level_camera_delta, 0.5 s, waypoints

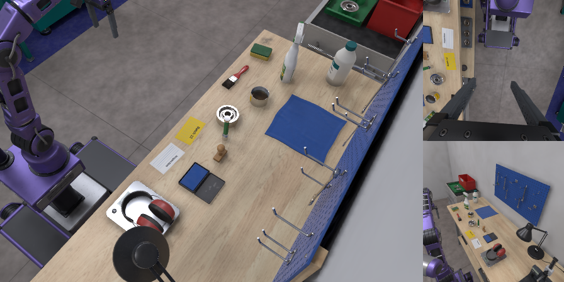R -341 783 953, 0 100 0, -82 0 57, 80. Camera 1174, 3 84 54, 100 -3 0

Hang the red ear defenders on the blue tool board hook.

R510509476501509502496
